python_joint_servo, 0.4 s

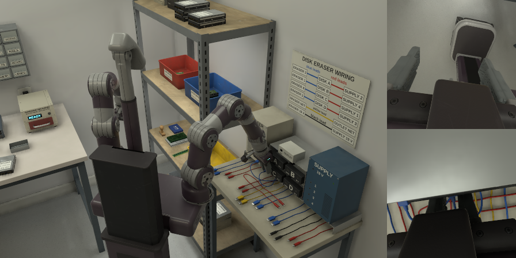R joints 30 12 42 93 -20 15 33, 426 -419 74, 24 -23 -94, -70 -71 0, 22. L joints 15 -1 0 126 0 54 -15, 323 258 241, 0 0 -100, 0 -100 0, 94. Torso joints 653. Base. Camera -995 -553 1138, 81 29 -51, 31 -95 -4
right.servo_j([0.518, 0.217, 0.735, 1.620, -0.340, 0.254, 0.573])
right.gripper.move(0.022)
left.servo_j([0.259, -0.009, -0.007, 2.208, 0.000, 0.951, -0.258])
left.gripper.move(0.094)
torso.move(0.653)
base.move(0.000, 0.000, 0.000)

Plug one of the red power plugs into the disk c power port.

right.servo_j([0.512, 0.184, 0.703, 1.664, -0.308, 0.283, 0.499])
right.gripper.move(0.030)
left.servo_j([0.260, -0.010, -0.007, 2.209, 0.000, 0.950, -0.260])
